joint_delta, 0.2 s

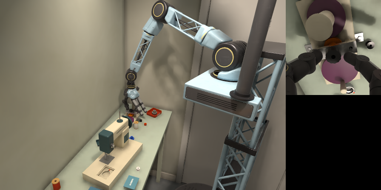R joints 13 66 16 100 134 -21 34, 700 1 80, 1 0 -100, -100 -8 -1, 38, tips 0 -32 176, 30 115 165, 0 30 178, -30 123 159. Torso joints 766. Camera -188 999 817, 56 -72 -42, -78 -63 3

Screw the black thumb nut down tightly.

R515504524502452487388499t500500500i500505496m500500500r500501499
